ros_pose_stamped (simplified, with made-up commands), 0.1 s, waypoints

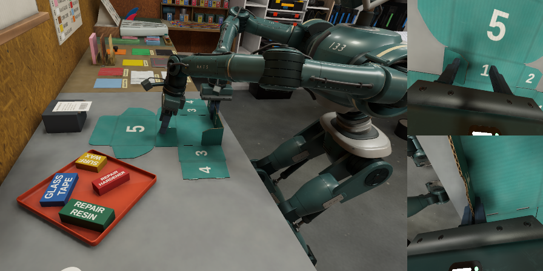R 436 -53 29, 0 3 -100, 100 7 1, 2. L 620 46 45, 25 -3 -97, 6 -100 5, 64. Base. Camera 575 746 460, -11 -83 -54, -99 8 9
right_pose: {position: {x: 0.4359, y: -0.0528, z: 0.0293}, orientation: {x: -0.683, y: -0.730, z: -0.014, w: 0.010}}
right_gripper: {position: 0.0023}
left_pose: {position: {x: 0.6201, y: 0.0458, z: 0.0448}, orientation: {x: 0.991, y: 0.035, z: 0.124, w: 0.020}}
left_gripper: {position: 0.0642}
base: {forward: 0.0000, left: 0.0000, turn_left: 0.000}

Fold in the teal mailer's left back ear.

right_pose: {position: {x: 0.4360, y: -0.0528, z: 0.0181}, orientation: {x: -0.682, y: -0.731, z: -0.008, w: 0.012}}
right_gripper: {position: 0.0002}
left_pose: {position: {x: 0.6218, y: 0.0336, z: 0.0240}, orientation: {x: 0.992, y: 0.037, z: 0.123, w: -0.003}}
left_gripper: {position: 0.0641}
base: {forward: 0.0001, left: 0.0000, turn_left: -0.001}
